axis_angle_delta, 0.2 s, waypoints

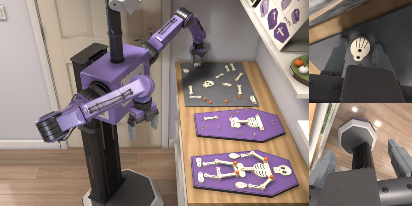R 343 -267 286, 0 0 -100, -38 -93 0, 94. L 148 763 23, 0 0 -100, 100 -7 0, 48. Base. Camera 866 -1117 1146, -39 71 -59, 88 48 -1

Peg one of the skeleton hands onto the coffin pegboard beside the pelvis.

right position: 0.0 0.0 0.0
left position: 0.0 0.0 -0.2; rotation: 0.80 -0.46 -0.38 0.1; gripper: 0.8
base: 0.0 0.0 0.0
